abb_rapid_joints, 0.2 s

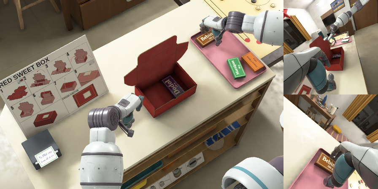R joints 87 52 -80 89 44 -55 46, 835 -333 37, 1 -11 -99, 100 2 1, 76, tips 21 11 153, 30 108 154, 5 107 154. L joints 47 60 -20 116 93 -67 -25, 605 261 191, 1 -20 -98, -50 85 -18, 16, tips 24 -33 133, 26 -84 136, 9 -54 93. Torso joints 486. Base. Camera -32 662 1627, 42 -29 -86, -55 -84 1
T_ROB_R: MoveAbsJ [87.3,52.2,-80.0,89.5,43.5,-55.0,46.4], vmax, fine, tool0;
T_ROB_R: g_MoveTo 76.3;
T_ROB_R: Set_thumb [21.0,10.5,152.9];
T_ROB_R: Set_index [30.0,108.0,154.2];
T_ROB_R: Set_middle [5.4,106.5,154.3];
T_ROB_L: MoveAbsJ [47.3,60.2,-20.2,115.6,92.9,-67.1,-25.5], vmax, fine, tool0;
T_ROB_L: g_MoveTo 15.6;
T_ROB_L: Set_thumb [24.0,-33.1,133.2];
T_ROB_L: Set_index [25.6,-84.2,135.6];
T_ROB_L: Set_middle [8.6,-54.0,92.7];
Set_torso [486.5];
Set_base [0.0,0.0,0.0];

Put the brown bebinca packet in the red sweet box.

T_ROB_R: MoveAbsJ [86.7,52.0,-80.1,89.1,43.4,-54.7,46.5], vmax, fine, tool0;
T_ROB_R: g_MoveTo 75.7;
T_ROB_R: Set_thumb [21.1,10.5,152.9];
T_ROB_R: Set_index [30.1,106.5,154.3];
T_ROB_R: Set_middle [5.5,106.2,154.4];
T_ROB_L: MoveAbsJ [47.4,60.2,-20.2,115.6,92.8,-67.2,-25.4], vmax, fine, tool0;
T_ROB_L: Set_thumb [23.9,-33.0,133.2];
T_ROB_L: Set_index [25.6,-83.8,134.8];
T_ROB_L: Set_middle [8.6,-54.0,92.1];
Set_base [0.1,0.0,0.0];
